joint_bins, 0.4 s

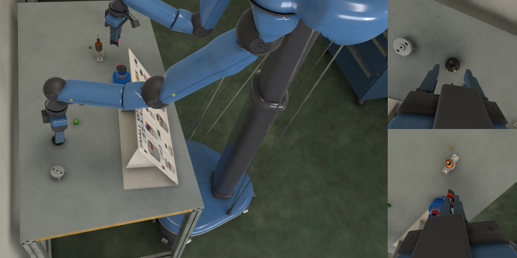R joints 4 5 107 -2 -107 21, 475 -253 158, 8 -4 -100, -43 -90 0, 11. L joints -7 31 51 -3 -76 31, 629 164 63, 11 4 -99, 39 -92 0, 62. Torso joints 842. Base. Camera 328 896 1198, -13 -57 -81, -99 0 16

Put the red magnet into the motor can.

97 115 145 133 126 67 0 128 128 128 128 128 128 168 128 128 128 128
